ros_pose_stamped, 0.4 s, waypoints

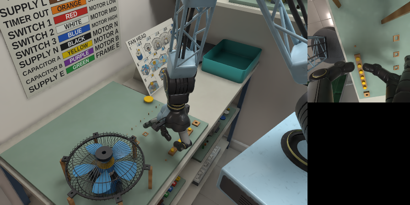R 435 142 78, 0 0 -100, 100 3 0, 20, tips 0 -23 158, 30 124 157, 0 20 160, -30 125 157. Base. Camera 0 584 763, 61 -49 -63, -61 -79 2
pose: {position: {x: 0.4353, y: 0.1419, z: 0.0780}, orientation: {x: -0.697, y: -0.717, z: -0.001, w: 0.000}}
gripper: {position: 0.0196}
thumb: {thumb_x: 0.0000, thumb_y: -0.0228, thumb_z: 0.1578}
index: {index_x: 0.0303, index_y: 0.1243, index_z: 0.1571}
middle: {middle_x: 0.0000, middle_y: 0.0200, middle_z: 0.1602}
ring: {ring_x: -0.0303, ring_y: 0.1249, ring_z: 0.1568}
base: {forward: 0.0000, left: 0.0000, turn_left: 0.000}

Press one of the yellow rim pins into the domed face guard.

pose: {position: {x: 0.4352, y: 0.1393, z: 0.0657}, orientation: {x: -0.696, y: -0.718, z: -0.002, w: 0.000}}
gripper: {position: 0.0197}
thumb: {thumb_x: 0.0000, thumb_y: -0.0230, thumb_z: 0.1576}
index: {index_x: 0.0303, index_y: 0.1248, index_z: 0.1565}
middle: {middle_x: 0.0000, middle_y: 0.0204, middle_z: 0.1604}
ring: {ring_x: -0.0303, ring_y: 0.1240, ring_z: 0.1573}
base: {forward: 0.0002, left: 0.0001, turn_left: 0.000}
